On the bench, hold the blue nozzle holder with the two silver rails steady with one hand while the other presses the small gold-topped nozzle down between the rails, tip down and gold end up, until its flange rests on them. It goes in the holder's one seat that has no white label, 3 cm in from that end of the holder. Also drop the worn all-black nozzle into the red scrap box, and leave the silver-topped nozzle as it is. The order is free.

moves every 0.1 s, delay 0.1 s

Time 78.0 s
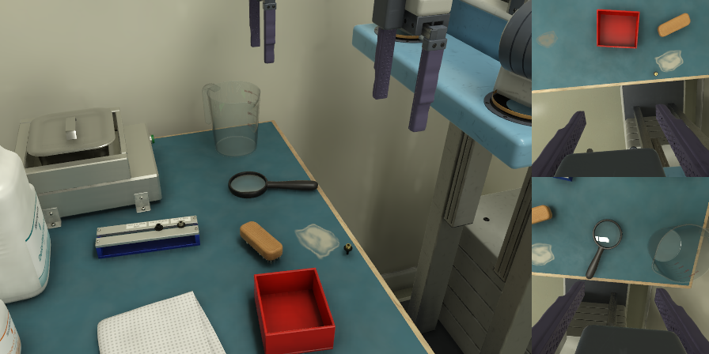C534 R499590483500600500470500595080e556485506 L542573389500600500470500595080e601482424

hold
R500502500 L500502500
R500508500e500509500 L500508500e500509500
R500518500e500518500 L500518500e500518500
R500527500e499526500 L500527500e500526500
R500534500e497529499 L500534500e498528499
R500532500e498529499 L500532500e498528499
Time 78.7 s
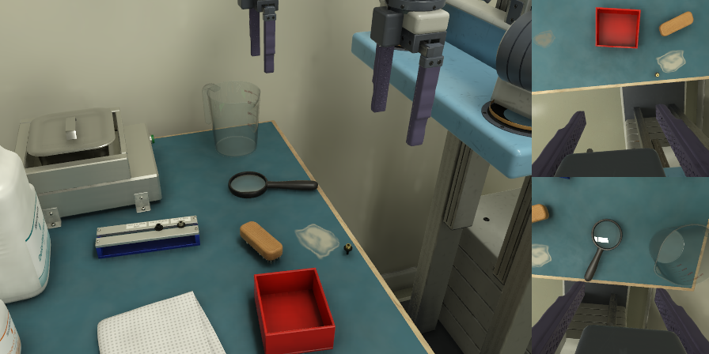C534 R499597483500600500470500595080e555491505 L543581389500600500470500595080e600488424

R500530500e499528500 L500531500e499528499
R500528500e500528500 L500528500e500528500
R500527500e501528500 L500527500e501528500
R500526500e501528501 L500526500e501528501
R500521500e504526502 L500520500e503527502
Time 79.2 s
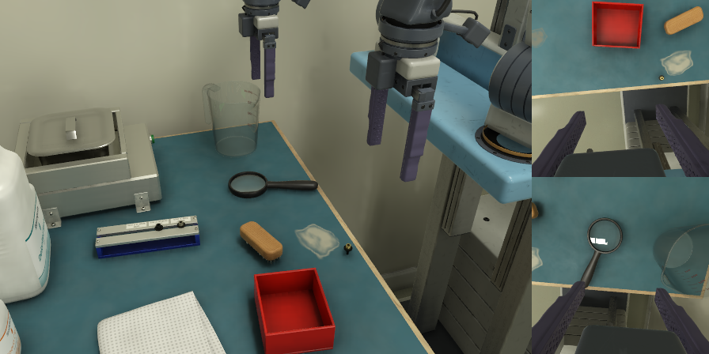C534 R499609483500600500470500595080e555503505 L542593389500600500470500595080e600500424

Re504518501 L500512500e503519502
L500505500
hold
hold
hold
L490504505500501500460
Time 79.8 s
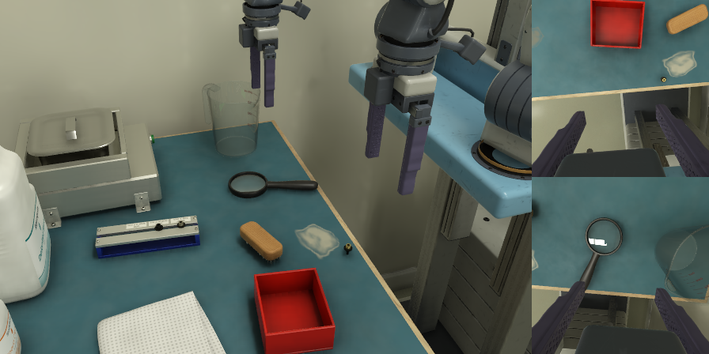C534 R499612483500600500470500595080e556507506 L542596389500600500470500595080e601504424

L477508510500502500460
L461513517500503500460
L449516521500503500484
L442519524500504500500
L438520526500504500500
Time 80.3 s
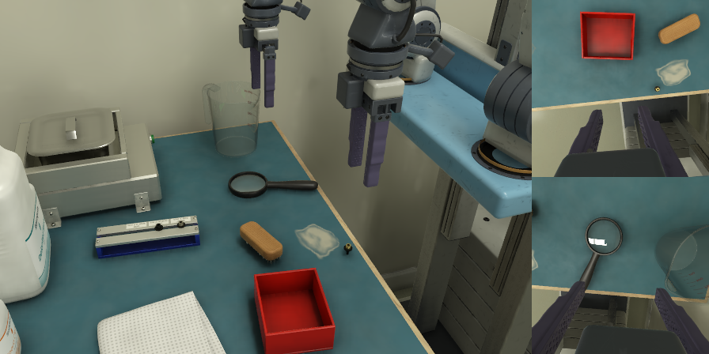C534 R500612483500600500470500595080e556507506 L530600394501600500473500596040e589506420

L437521527500504501500
L437520527500504501500
L437520527501504501500
L437520527501505501500
L437521527501505501500
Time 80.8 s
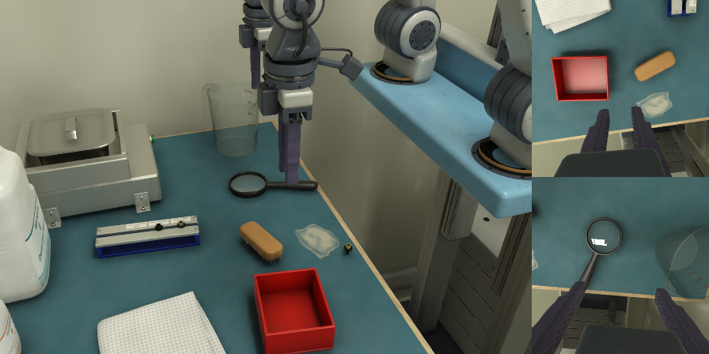C534 R500612483500600500470500595080e556507506 L505608404501600500478500598024e567513418

L437521527500505501500
L437521526500504501500
L437521526500504501500
L438522526500504501500
L439525526500505501500
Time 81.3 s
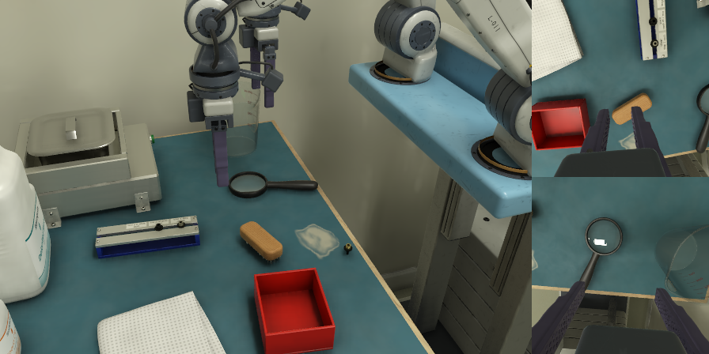C534 R499612483500600500470500595080e556507506 L480616415501600500484500599024e546528421

L442531525500505500500
L446537523500505500500
L454545519
L464549515
L477545510
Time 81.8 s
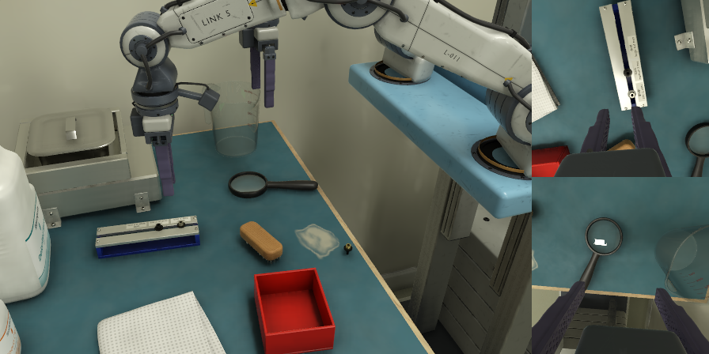C534 R499612483500600500470500595080e556507506 L458630424501600500491500600024e528553425

L487537505
L494523502
hold
L499504500
hold
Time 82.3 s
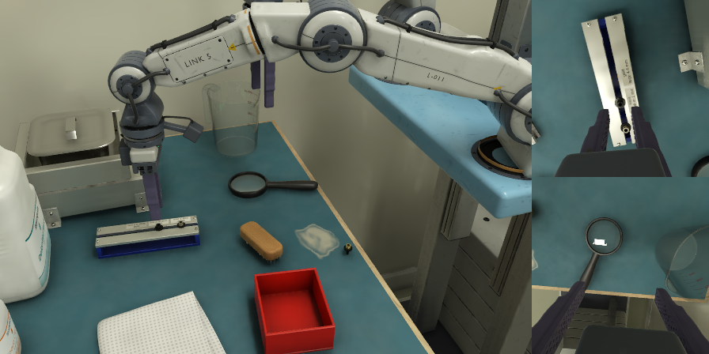C534 R499612483500600500470500595080e556507506 L453642426501600500491500600024e524561426

hold
hold
L500508500
L500517500
L500523500
L500523499
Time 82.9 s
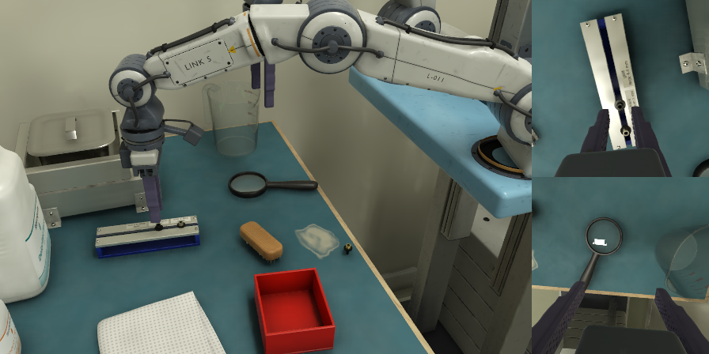C534 R499612483500600500470500595080e556507506 L453645426500600500491500600024e524563426

L500515500
hold
L500503500
L500501500500500501476
hold
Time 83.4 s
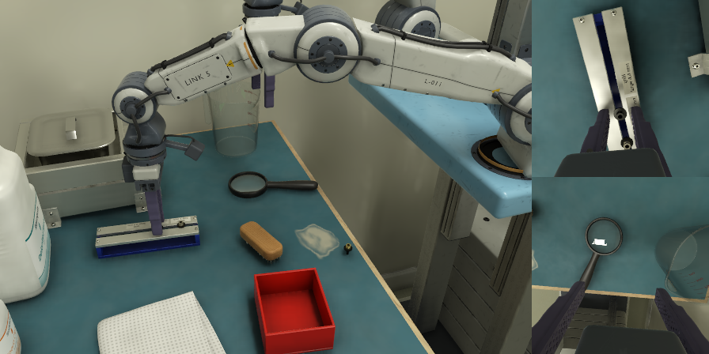C534 R499612483500600500470500595080e556507506 L453650426501600500491500600024e523565426

hold
L500499500500500500500
hold
hold
hold
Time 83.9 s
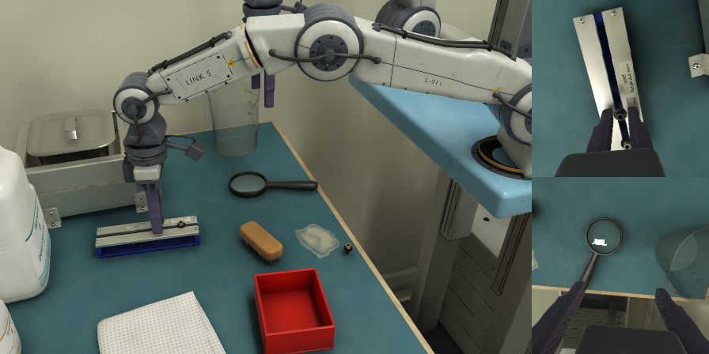C534 R500612483500600500470500595080e556507506 L453650426500600500491500600008e523564426

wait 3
R506503490499499501460 L500489500
R513507479499498503460 L501477499
R522511463498496505460 L507462494
R528514453497495506482 L517456486
R532516446496494507500 L531461475
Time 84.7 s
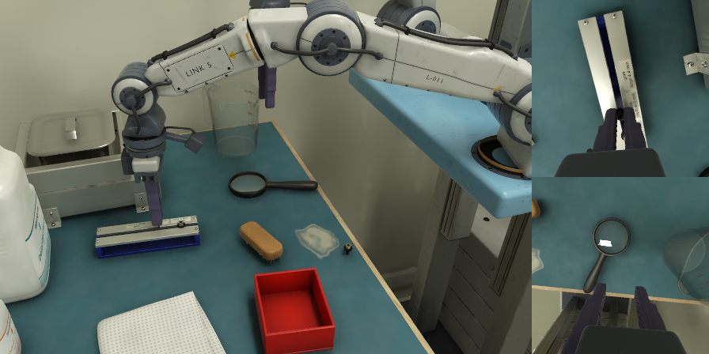C534 R504615476497600499467500595024e558507504 L454643425500600500491500600008e526557425

R534517443496493507500 L543470466500499500500
R535518442496493507500 L552482460500498499500
R535518441496493507500 L555490458
R535518441496494507500 L557496456500498499500
R535518440496494508500 L557499456
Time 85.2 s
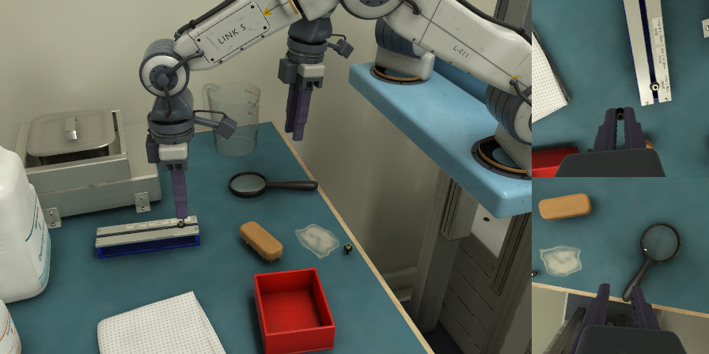C534 R517622453487599494459500591024e560508495 L472633411500600500489500599008e539535417

R535520441496493508500 L557500455500498500500
R535522441495493508500 L557500456
R533527444495492508500 L557501456500498500500
R531533447495493508500 L557502457500498499500
R527541455 L555506458
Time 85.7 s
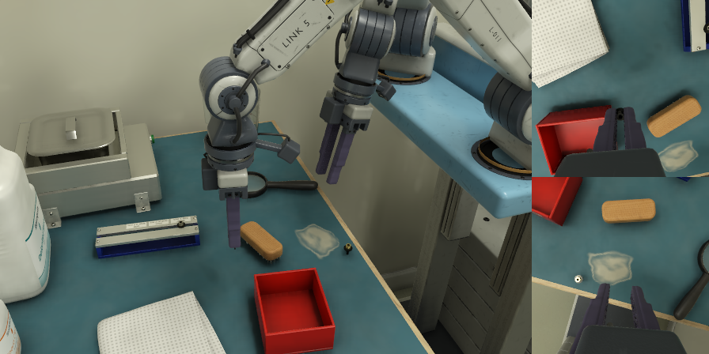C534 R530631430476596487450499587024e563513479 L495633393499600500487499599008e552524409

R522546464497497503500 L550510461
R515544477 L538515470499499499500
R508537488 L525518480
R504523495 L513515490
hold
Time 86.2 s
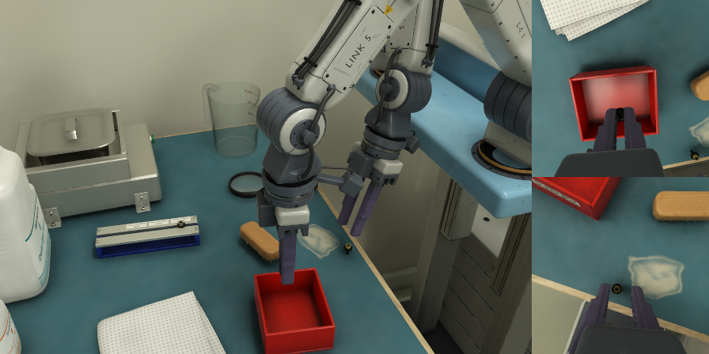C534 R538647418473595484447500585024e563523463 L511638380500600500485500599008e557522403

L502503499500500500500
R500501500
hold
hold
hold
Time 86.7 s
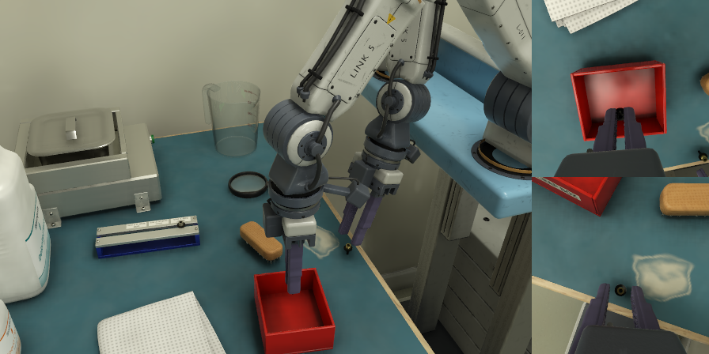C534 R538649418473595483447500585024e563524462 L512639380500600500485500599008e557522402

R499505500 L500512500
R498511499 L500523500
R498515499 L500532500
R499515499 L500531500
R500511500 L500521500
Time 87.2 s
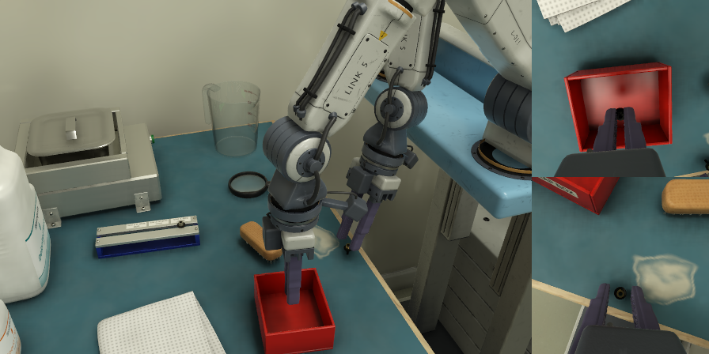C534 R537653417473595483447500585024e562526459 L512647380500600500485500599008e553526400

hold
L500504500
R500500500500500500476 L500501500500500500516
hold
hold
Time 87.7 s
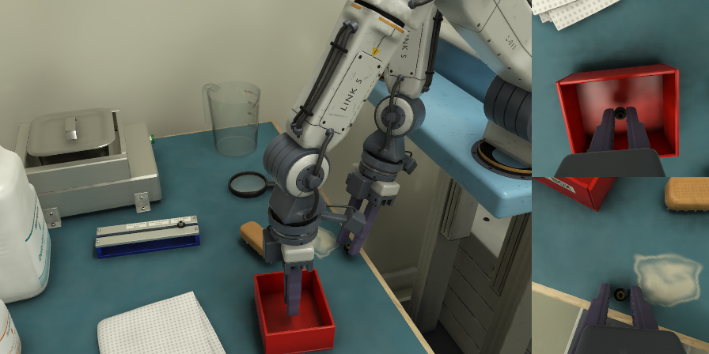C534 R537655417473595483447500585014e562527458 L512650379500600500485500599024e551528399

hold
hold
hold
hold
hold
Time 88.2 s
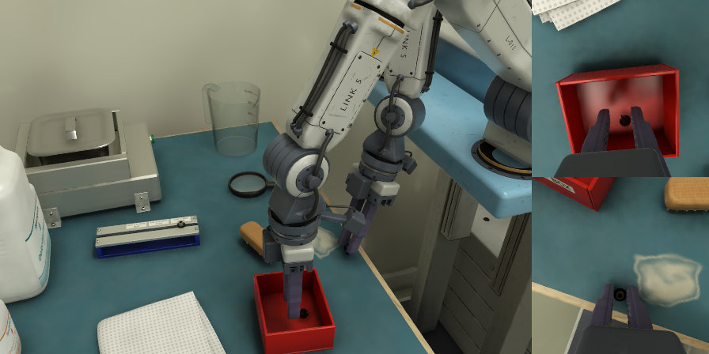C534 R537655417473595483447500585014e562527458 L512650379500600500485500599024e551528399

hold
R500488500
R498474501
R491457501
R481449502
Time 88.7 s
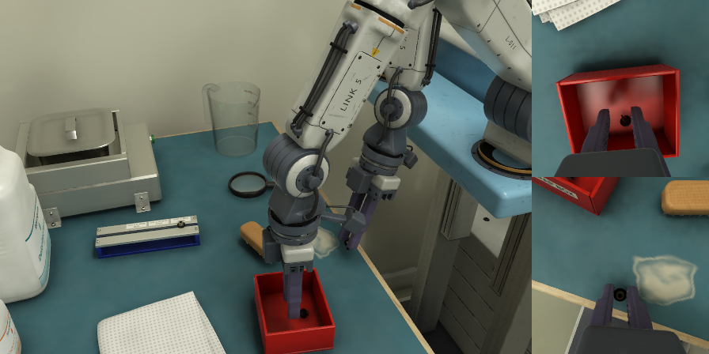C534 R537648418473595483447500585014e562523463 L512650379500600500485500599024e551528399

R466451501501498499500
R452459502501496499500
R441473502501494500500
R434484502500493500500
R431493502500493501500
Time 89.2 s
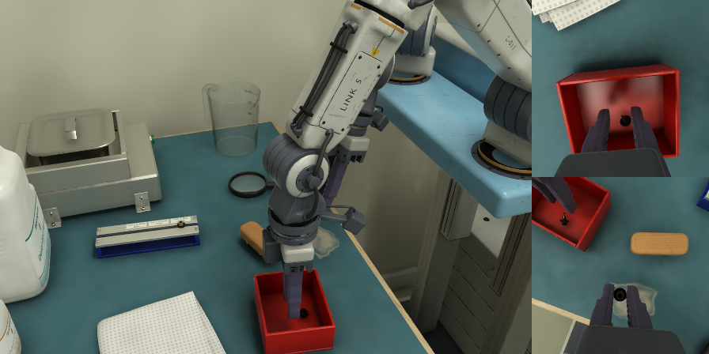C534 R518633418475595482443500582014e555518473 L512650379500600500485500599024e551528399

R429497503500493501500
R429499503500494501500
R429500503500494501500 L500498501
R429500503500494500500 L500487501
R429500502500493500500 L499474503500500500540
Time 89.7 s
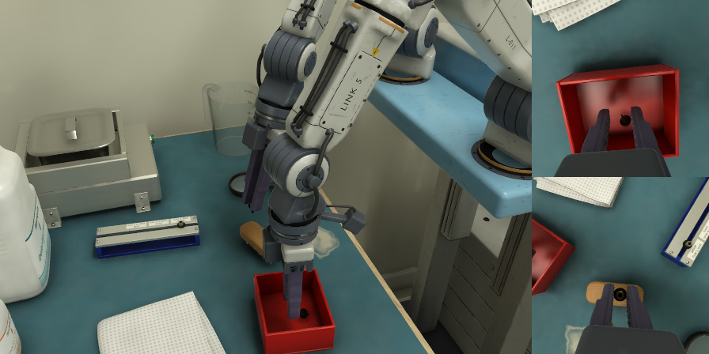C534 R490633419476595480437500577014e541523474 L512650380500600500485500599024e552528400

R429500502500493501500 L491460511500500501540
R429500502500494501500 L481455522500500503524
R429500503500494501500 L467461535499499506500
R429500503500494501500 L457472546498498510500
R430502503499493500500 L451485553498498512500
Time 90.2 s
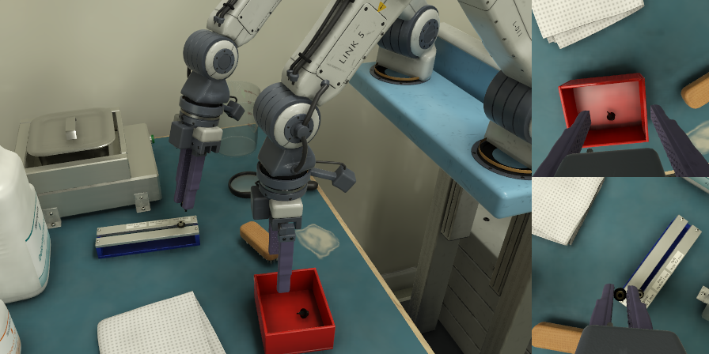C534 R461633420478595479430500571014e525535473 L503635389495600499484500599068e557521408

R431505503499493501500 L449492556498498513500
R435513502499494501500 L448497557498498512500
R442520502500496501500 L448499558498498512500
R458526501 L448502558498498513500
R475526501500499501500 L448506557499498513500
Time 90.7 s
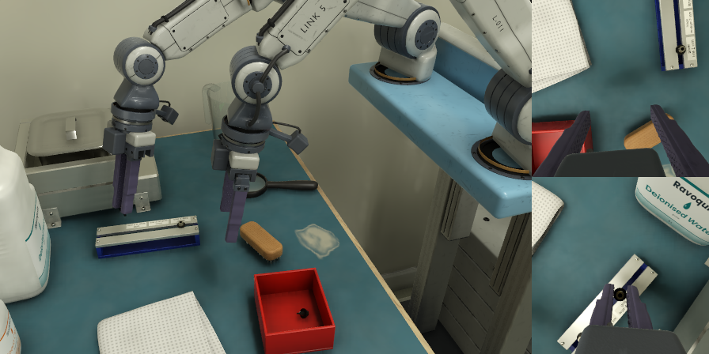C534 R436638421480595477425500566014e509557473 L482633411478597495481501598068e552522420

R489519500 L453517552499498512500
L459527545499499509500
L472533532
L483532519500500503500
L493523508
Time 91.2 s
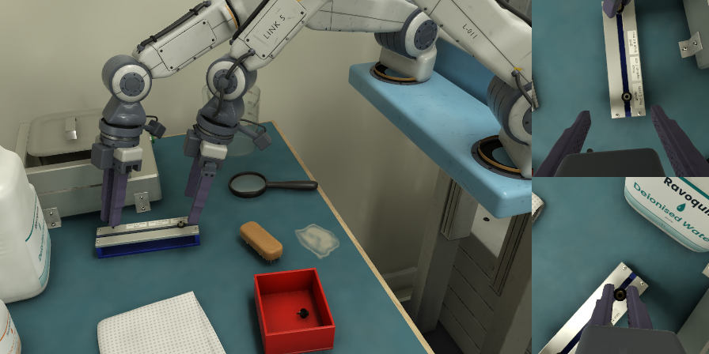C534 R434643421479595477425500566014e507563473 L467642428468594493480501598068e541532429

hold
hold
hold
hold
R500505501 L497509499
R500509501 L494518499
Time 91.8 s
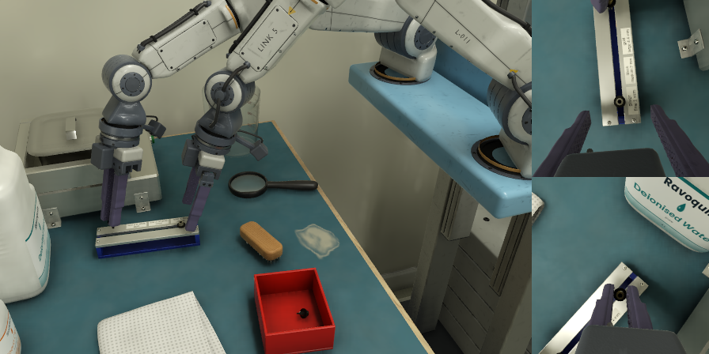C534 R434643421479595477425500566014e507563473 L467646429467594493480500598068e540534430

R500510502 L492524498
L492524499
L494516499
R500501500
hold
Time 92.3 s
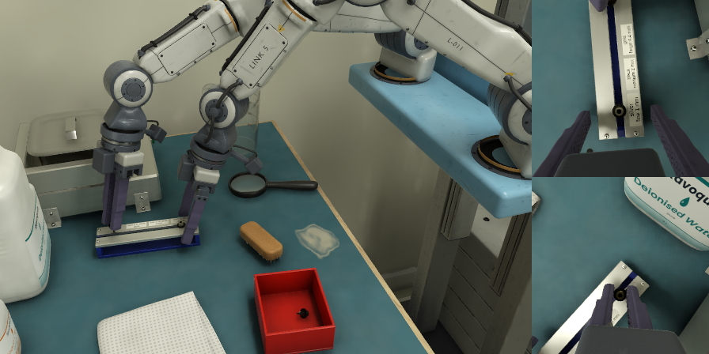C534 R434646422479595477425500566014e507564473 L464654428467594493480500598068e535540430

L500500500500500501477
hold
L500500500
L500500500500500500492
hold
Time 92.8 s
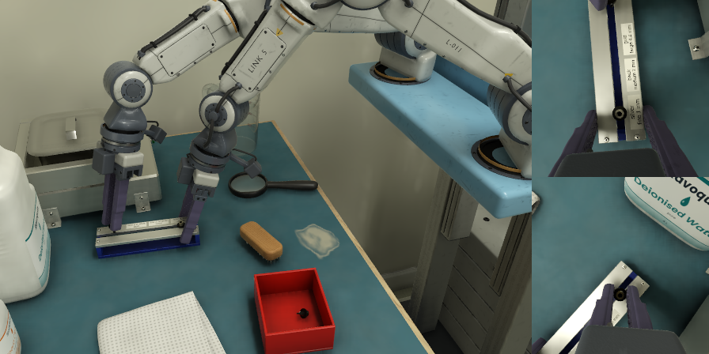C534 R434646422479595477425500566014e507564473 L464654428466594493480500598050e535540430

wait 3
R499501500
R499503499
R498505499
R499506499
R499506500
R500506500
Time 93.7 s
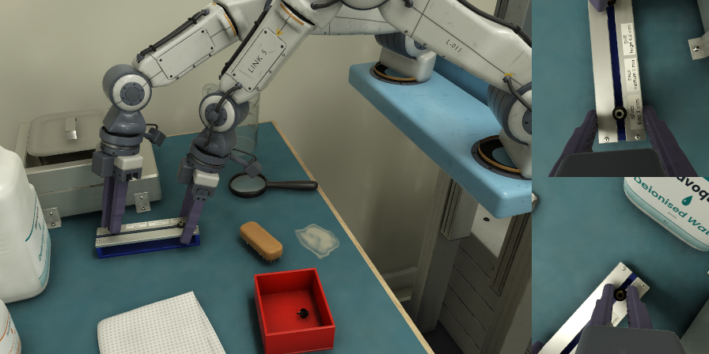C534 R433648421479595477425500566014e507566472 L464654428466594493480500598050e535540430

R500506500
R500507500
R500507500
R500507500
R500505500
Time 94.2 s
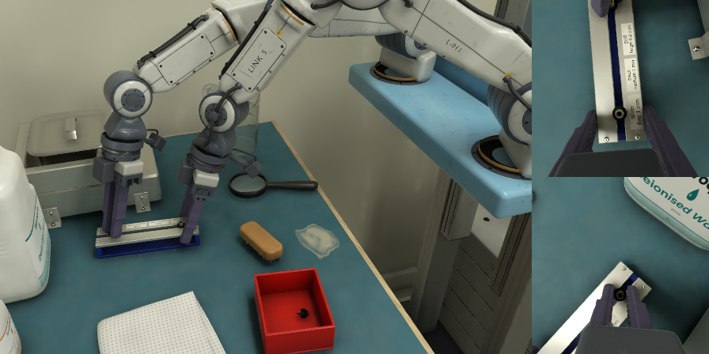C534 R433650421479595476425500566014e506567472 L464654428466594493480500598050e535540430

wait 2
R501503501
R501501501500500499510
hold
R501499500 L500500500500500500518
R503490503
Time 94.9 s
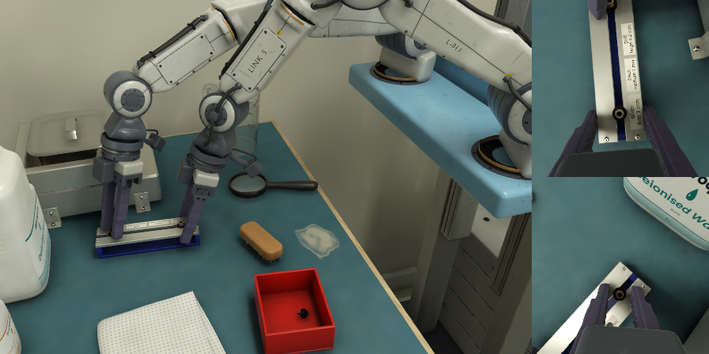C534 R433650421479595476425500566024e506567472 L464654428466594493479500598050e535540430

R506478506
R509459510
R512447514 L501498501
R518440518 L505489501
R525440523 L511477503
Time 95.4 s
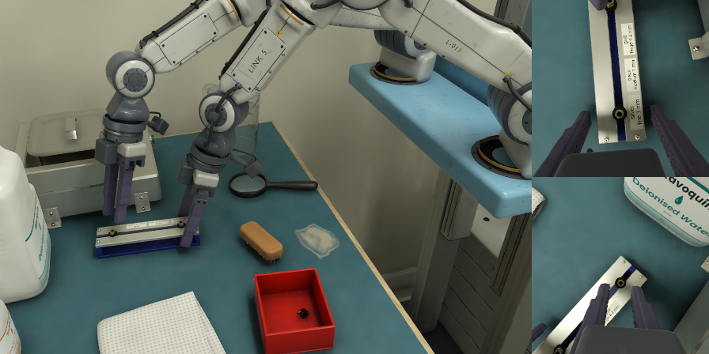C534 R436638424479595476425500566024e510552476 L464654428466594493479500598068e535540430

R534447527 L520463504
R540456530 L528453506
R538469528 L536448506
R532479523 L542447506
R520489515 L547451506
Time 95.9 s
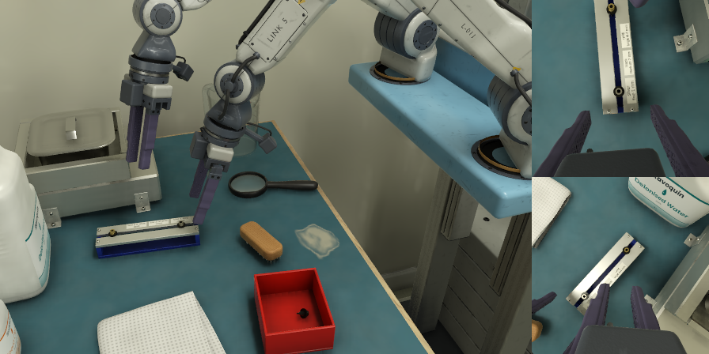C534 R449619435479595476425500566024e523530484 L473638430466594493480500598068e549525430

R510495507 L549458505
L545468504
L536478502
L523487501
hold
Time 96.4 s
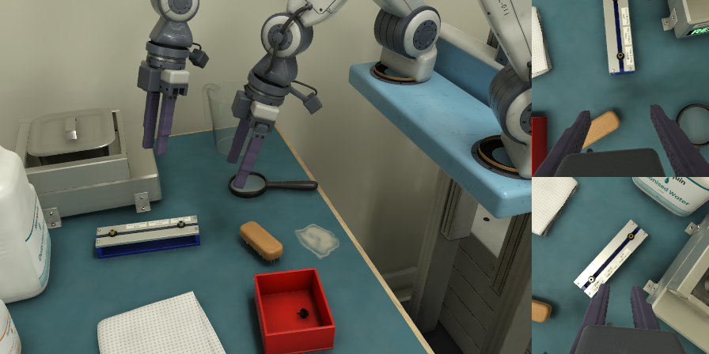C534 R453617438480595476425500566024e525527486 L491623432466594493480500598068e566513430

R500500500
hold
hold
L500500500
hold
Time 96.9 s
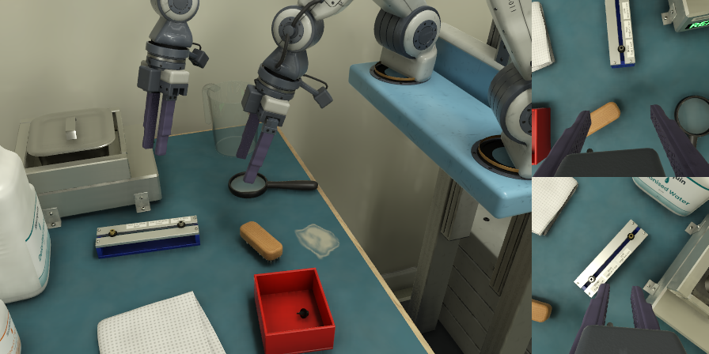C534 R453617438480595476425500566024e525527486 L492622432466594493479500598068e567513430

hold
hold
hold
hold
hold
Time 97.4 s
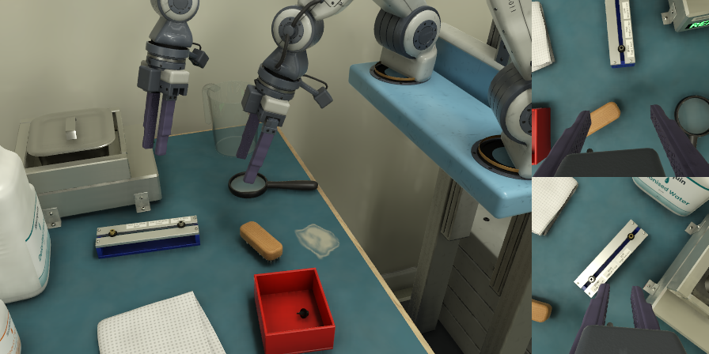C534 R453617438480595476425500566024e525527486 L492622432466594493479500598068e567513430

done
